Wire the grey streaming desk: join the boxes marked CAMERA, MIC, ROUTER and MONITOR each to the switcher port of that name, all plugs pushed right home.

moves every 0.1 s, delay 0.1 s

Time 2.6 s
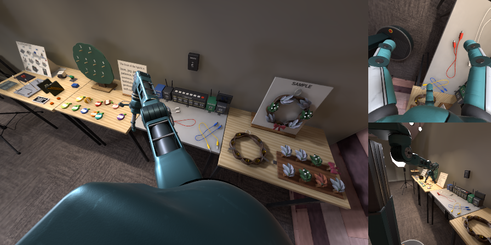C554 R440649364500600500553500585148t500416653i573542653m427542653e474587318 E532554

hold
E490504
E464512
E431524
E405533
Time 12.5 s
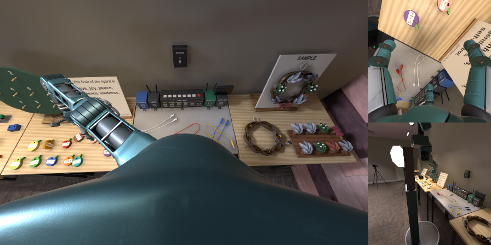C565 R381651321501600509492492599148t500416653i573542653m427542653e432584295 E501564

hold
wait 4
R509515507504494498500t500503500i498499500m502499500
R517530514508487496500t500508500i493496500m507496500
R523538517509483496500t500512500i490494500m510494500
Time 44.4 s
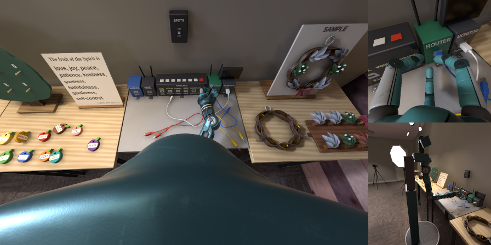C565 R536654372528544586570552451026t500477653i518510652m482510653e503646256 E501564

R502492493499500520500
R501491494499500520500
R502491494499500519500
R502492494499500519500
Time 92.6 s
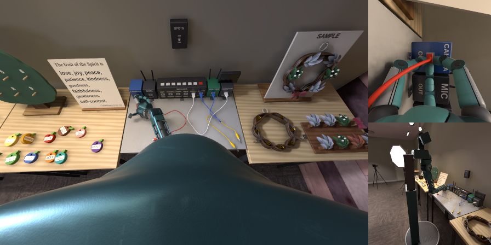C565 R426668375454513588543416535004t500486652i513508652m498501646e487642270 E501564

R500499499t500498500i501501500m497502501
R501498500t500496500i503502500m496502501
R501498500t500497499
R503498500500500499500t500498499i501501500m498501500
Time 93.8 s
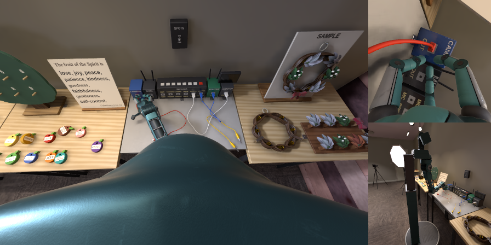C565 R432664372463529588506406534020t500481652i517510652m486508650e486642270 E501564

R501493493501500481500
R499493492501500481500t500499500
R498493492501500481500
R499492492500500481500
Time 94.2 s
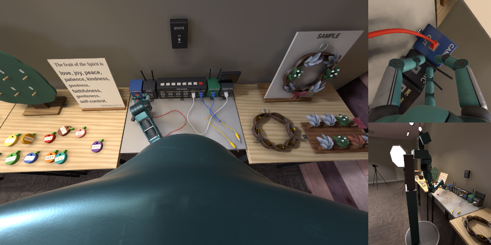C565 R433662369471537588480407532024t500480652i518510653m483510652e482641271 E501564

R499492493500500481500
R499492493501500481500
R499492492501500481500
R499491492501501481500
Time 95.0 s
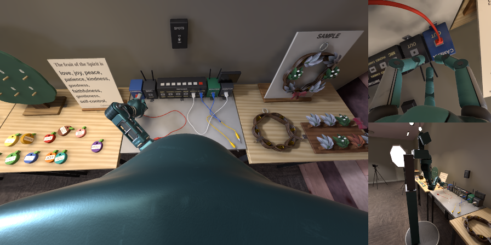C565 R433655363494546589436430532024t500479652i518510653m483510652e470637273 E501564

hold
R501500500500500500500
hold
hold
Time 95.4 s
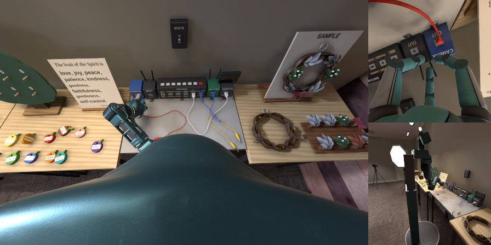C565 R433655363495545589435431532024t500479652i518510653m483510652e469637273 E501564

R504502495500493499500t500497500i503501500m497502500
R509503490499485497500t500494500i505503500m494503500
R512503486499481496500
R512502486499481497500
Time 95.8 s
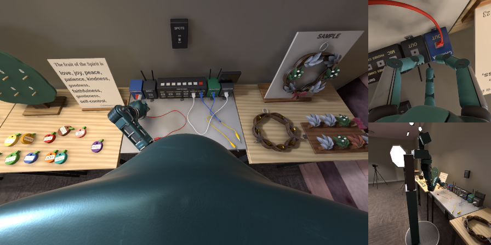C565 R435656360484547587430433523032t500475652i521512653m479512652e474639270 E501564

R512503486500481497500
R511503486500481496500
R511503485500481496500
R511503485499481496500
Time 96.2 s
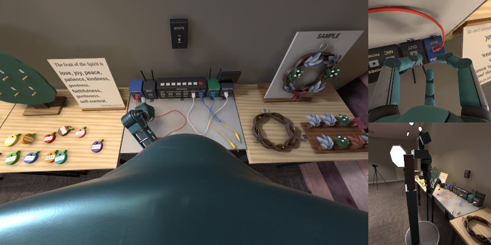C565 R438657354464549580423437503036t500473652i523513653m477513653e484644263 E501564

R512503484500482496500
R512503484500482496500
R511503484500481496500
R511502484500481496500
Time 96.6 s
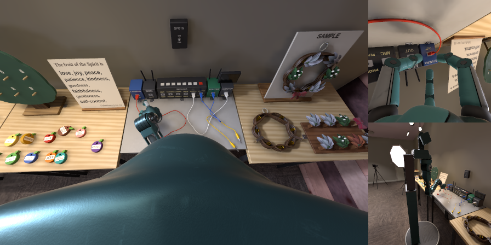C565 R443659347447552567421441483037t500473652i523513653m477513653e491646255 E501564

R511502483501481496500
R511503483501481496500
R511503482501481496500
R511503482500481496500
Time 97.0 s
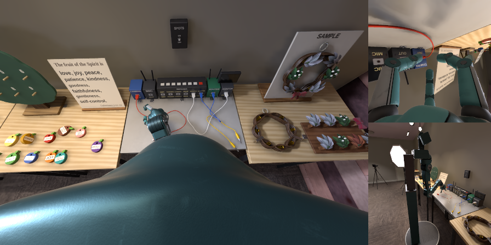C565 R447660340434554551425446461037t500473652i523513653m477513653e496646249 E501564

R511503482501482496500
R511504482501482496500
R511504482501481496500
R511504482501481496500
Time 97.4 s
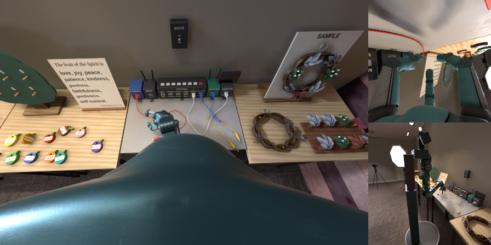C565 R451661331426558533435450442037t500473652i523513653m477513653e498647244 E501564

R511504481502481496500
R511505481502481496500
R512505481502481496500
R512505481502481496500
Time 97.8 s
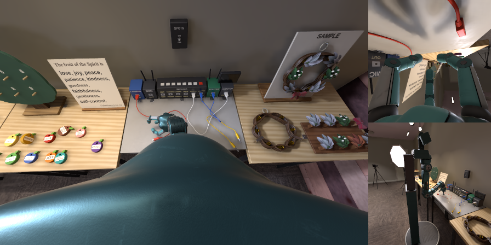C565 R456663323423562514451455426037t500473652i523513653m477513653e498646242 E501564

R512505481502481497500
R512505481502481497500
R512505481503481497500
R512505481503481497500
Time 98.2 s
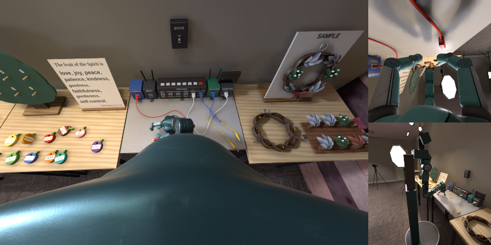C565 R460665315424565496470459414037t500473652i523513653m477513653e498646241 E501564

R512506480502481497500
R511505482502482498500
R507504489502488499500
hold
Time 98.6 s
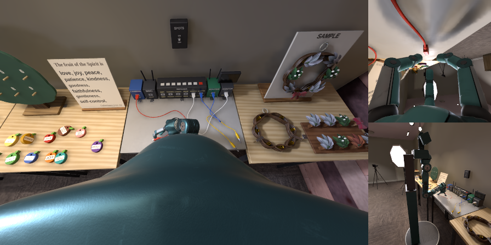C565 R465667307430568479492464407037t500473652i523513653m477513653e497646241 E501564

hold
hold
R495503501499506500500t500501500i497498499m502499499
R490507502499513499500t500504499i493496498m507496498
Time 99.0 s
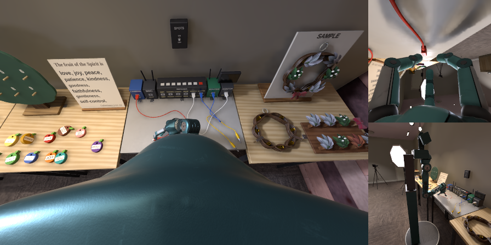C565 R465668306430568479493464407036t500473652i523513653m477513652e497646241 E501564

R488509503499516499500t500501500i498499499m502499499
R489508503500515500500t500504499i495497498m505497498
R493504503500510500500t500499501i503502501m497502501
R497502501500504500500
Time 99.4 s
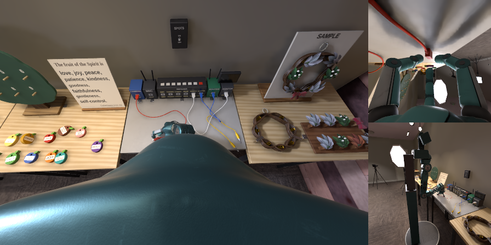C565 R461671308427568492474463411027t500476651i518510651m482511651e498646235 E501564

hold
hold
hold
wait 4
R498506500500501500500t500505500i496498500m504498500
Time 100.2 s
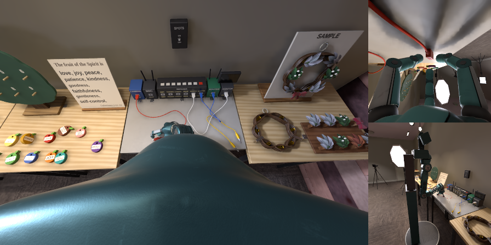C565 R460671308427568494473463411033t500475652i522512652m478513652e498646233 E501564

R498510500501502501500
R498511500t500505500i496498500
R500508500t500505500i496498500m504498500
Rt500505500i496498500m504498500
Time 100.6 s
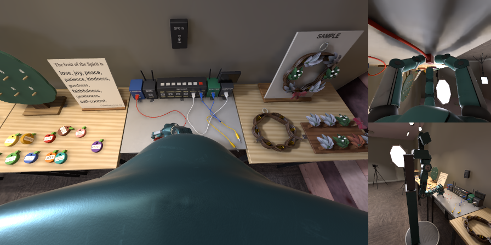C565 R460675308427568495472463411025t500480653i518510652m482511652e498645231 E501564

R500502500t500505500i496498500m504498500
Rt500505500i496497500m504498500
Rt500505500i496497500m504498500
R500500500t500499500i500500499m504498500
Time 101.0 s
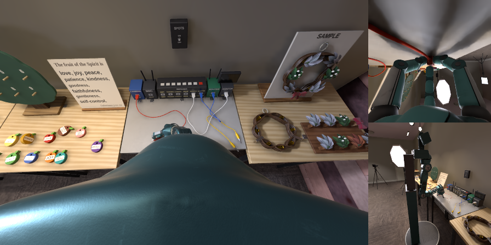C565 R460675308427568495472463411015t500486653i514508653m486508652e498645231 E501564

Rt500502499i498499499m501499499
Rt500507497i491495496m507496496
Rt500512494i486492492m512493492
R500499500t500510495i487492493m511493493
R500492500t500510494i486492492m512493493
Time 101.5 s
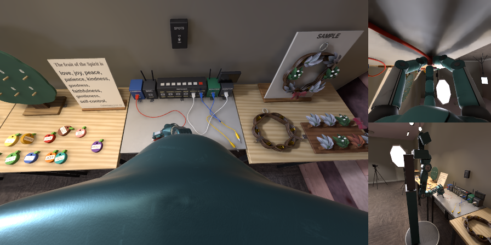C565 R460675308426568495472463411012t500487652i513508653m487507652e498645231 E501564

R500484500t500511494i485491491m511493494
R500479501t500512494i483490490m508495496
R500479501t500509496i486491492m503498499
R500486500
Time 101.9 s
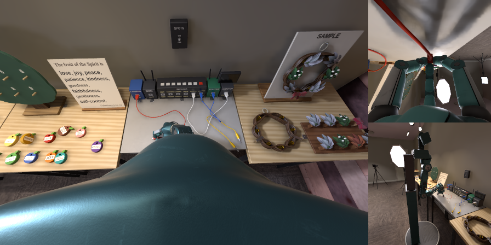C565 R460669308427568496472463411005t500488652i513507652m496503647e498646232 E501564

Rt500510495
Ri487491492
hold
R501499502499501501500t500512494i485490491m504498497
R504497508496505504500t500513493i483489489m506497496
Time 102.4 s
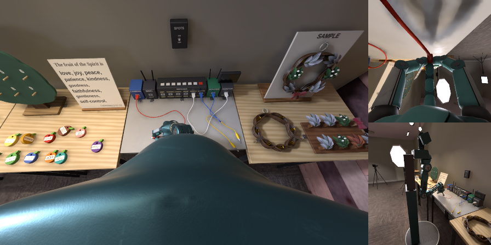C565 R460667308427568495472463411005t500488652i513507652m496502647e498646234 E501564

R506494515492511507500i483489489
R508492519490514509500i483488489
R509491519489514510500i483488489
R509491519489514510500i483488489
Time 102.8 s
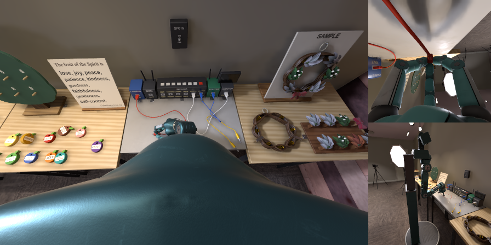C565 R461665312422562498466455418004t500488652i513507652m496502647e497646239 E501564

R509492519490514510500i483488489
R509493519490514510500i483488489
R509493518490513510500t501514493i483488489m506497497
R509493518489513510500i483487488m506497496
